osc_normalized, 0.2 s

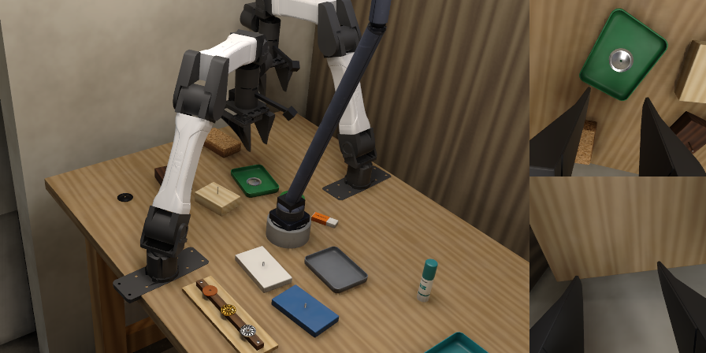R 398 -297 127, 3 -1 -100, 1 100 0, 75. L 211 -77 117, 1 -3 -100, -6 100 -3, 52. Camera -870 898 946, 62 -58 -54, -65 -76 7

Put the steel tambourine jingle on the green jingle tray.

done
